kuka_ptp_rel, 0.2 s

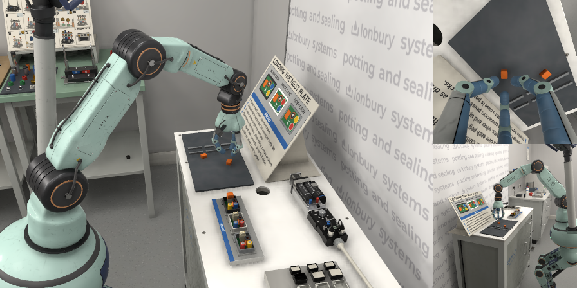R joints -28 27 87 -6 57 -84, 462 251 63, -1 0 -100, -42 91 0, 25, tips 0 -20 146, 17 11 147, -18 10 147. Torso joints 200. Base. Camera 185 -920 845, 17 83 -53, 98 -20 0

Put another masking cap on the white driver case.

PTP_REL {A1 0.23, A2 0.67, A3 0.47, A4 -0.04, A5 -1.13, A6 -0.37}
GRIP(33.4)
SET_thumb({thumb_x 0.0, thumb_y -5.8, thumb_z 1.0})
SET_index({index_x 4.6, index_y 2.5, index_z 0.0})
SET_middle({middle_x -4.0, middle_y 2.1, middle_z 0.0})
